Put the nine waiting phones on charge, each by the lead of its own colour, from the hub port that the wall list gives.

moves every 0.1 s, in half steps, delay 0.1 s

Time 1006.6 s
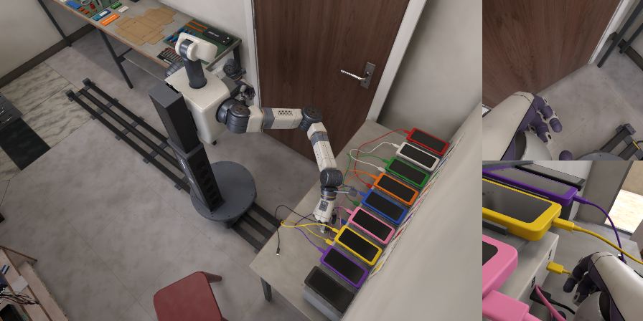C557 R564819369528591469437493423014t517526606i517567607m506544574r490540566l479539559e552779485 L476832571494574433424453455014t517474606i517433608m507457574r490460566l479461560e387824592

R450466563500502500500t500505498i500495498m500500499r500500498l500500499
R445450568t500499501i500501501m500500501r500500501l500500501
R451426557502506501500r500500501
R459410539502510501500
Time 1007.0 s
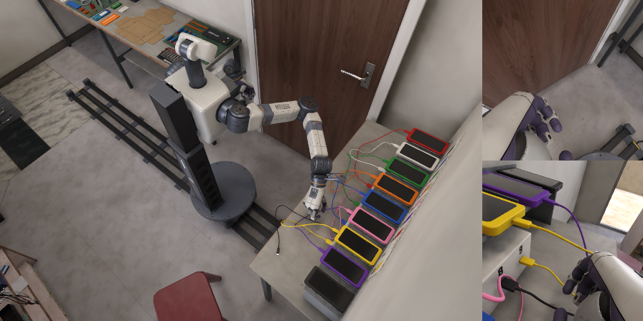C557 R554811381528591469436493424010t517529606i518565607m506543574r490540566l478539559e549776497 L476832571494574433424453455014t517474606i517433608m507457574r490460566l479461560e387824592

R459402520503516499500
R450412503503520499500e514452492
R438440480503528499500e520466465
R429470459503536499500e525480441
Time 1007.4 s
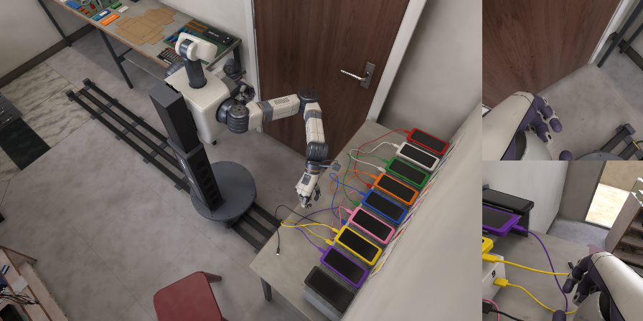C557 R544792385524591467427495432013t517527607i518566608m506544574r490540566l478539560e550766500 L476832571494574433424453455014t517474606i517433608m507457574r490460566l479461560e387824592

R428492445503540499500e525496420
R428502440504540498500
R428506440504540498500
R427508442503538499500
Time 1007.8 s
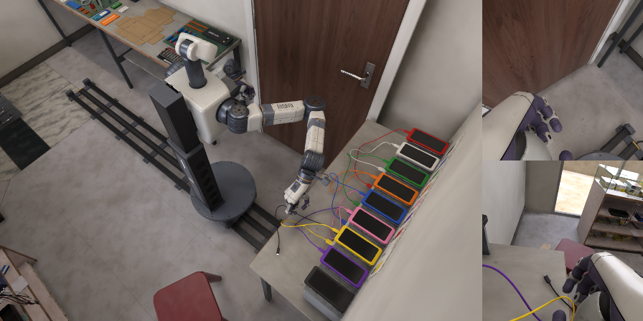C557 R528791373515592464411497455013t517527607i518566608m506544574r490540566l478539560e555764486 L476832571494574433424453455014t517474606i517433608m507457574r490460566l479461560e387824592

R428510440503538499500
R430516441502538497500
R437538441502534497500
R449564445503530499500
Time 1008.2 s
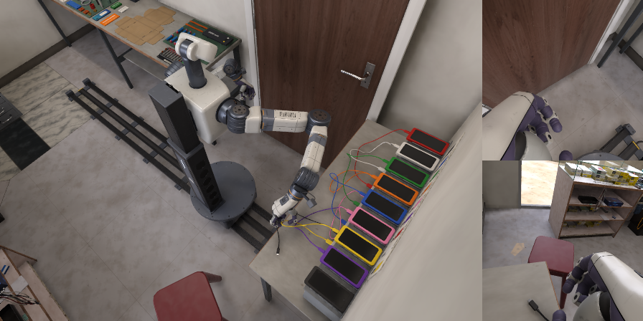C557 R513794361507592462402499481013t517527607i518566608m506544574r490540566l478539560e557764466 L476832571494574433424453455014t517474606i517433608m507457574r490460566l479461560e387824592

R473588459502518501500
R494600474500508500500
R504596484e495514488
R504576489e496512491
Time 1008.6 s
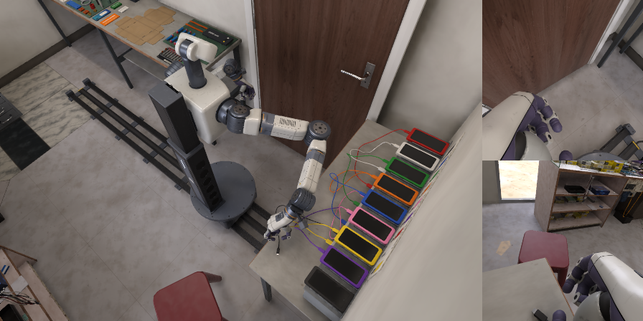C557 R508812353503593463400500492013t517527607i518566608m506544574r490540566l478539560e555768454 L476832571494574433424453455014t517474606i517433608m507457574r490460566l479461560e387824592

R503542495
R501516498
hold
hold
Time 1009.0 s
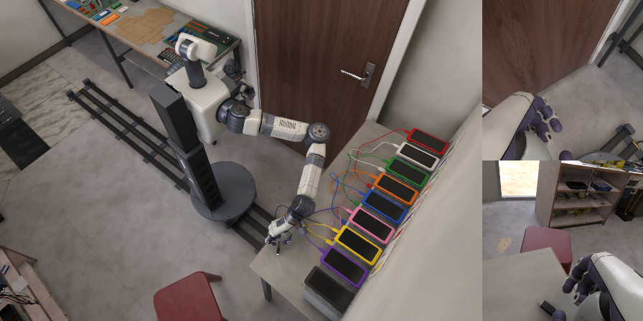C557 R509820352503593463400500492013t517527607i518566608m506544574r490540566l478539560e555770452 L476832571494574433424453455014t517474606i517433608m507457574r490460566l479461560e387824592

hold
hold
R497526494500502500500
R495552485
R495558485500502500500
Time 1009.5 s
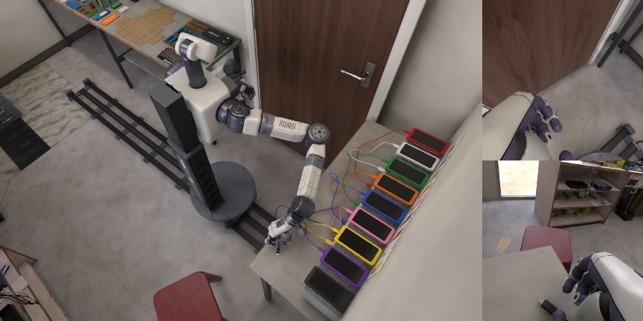C557 R508823351502593463400500493013t517527607i518566608m506544574r490540566l478539560e555770452 L476832571494574433424453455014t517474606i517433608m507457574r490460566l479461560e387824592

R496548491500502500500
R498534496
R498524499
R500512500
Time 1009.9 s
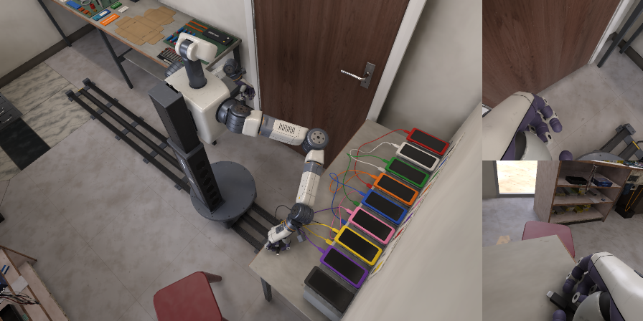C557 R508833349502593463400500494013t517527607i518566608m506544574r490540566l478539560e553774448 L476832571494574433424453455014t517474606i517433608m507457574r490460566l479461560e387824592

hold
R502504501
Ri499500500
Rt500505500i500495500
hold
Ri501495500
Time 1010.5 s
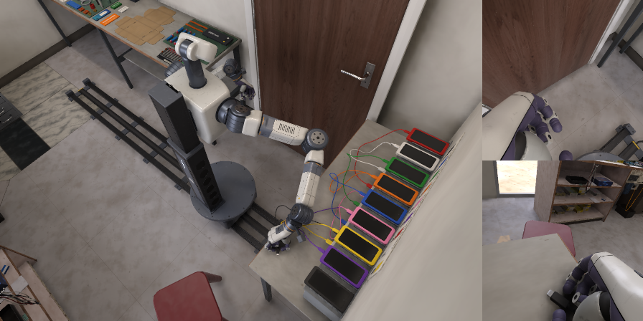C557 R508833349502593463400500494010t518529606i518564608m506544574r490540566l478539560e553774448 L476832571494574433424453455014t517474606i517433608m507457574r490460566l479461560e387824592

Ri501495500
Ri500495500
Rt499502500i500495500
Rt499503500i500495500
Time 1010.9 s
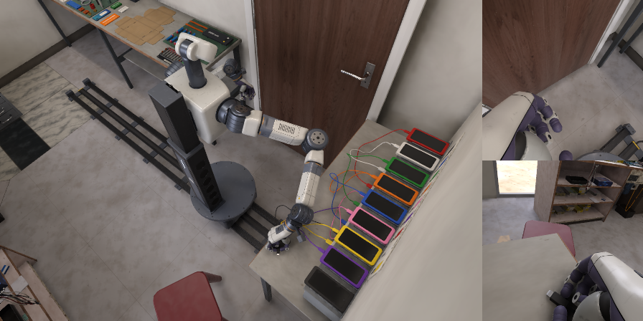C557 R508833349502593463400500494004t518532606i518559608m506544574r490540566l478539560e553774448 L476832571494574433424453455014t517474606i517433608m507457574r490460566l479461560e387824592

Rt499500500i500499500
Rt500503498i501497498m500500498r500500498l501500498
Rt500506497i501494496m500500497r500500497
Rt501507497m500500497l501500497
